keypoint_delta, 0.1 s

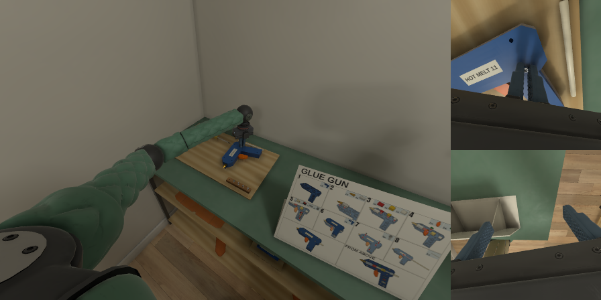R 721 312 273, 0 100 0, 94 0 -34, 110. L 95 624 777, 0 100 0, 92 0 40, 8. Base. Head 20 40. Camera 1480, 0 65 76, 100 1 0

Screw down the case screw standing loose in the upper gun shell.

R500500500 L500500502498501484502501511
